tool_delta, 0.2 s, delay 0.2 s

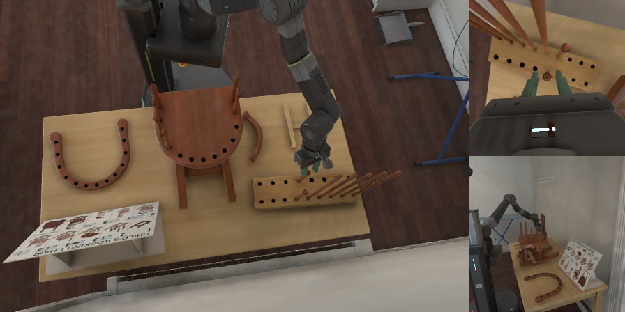R 344 1112 313, 16 93 -34, -90 -1 -44, 36. Base. Camera 1303, 7 95 31, 100 -7 0

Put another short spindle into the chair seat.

R490499525500500500500 B500500500
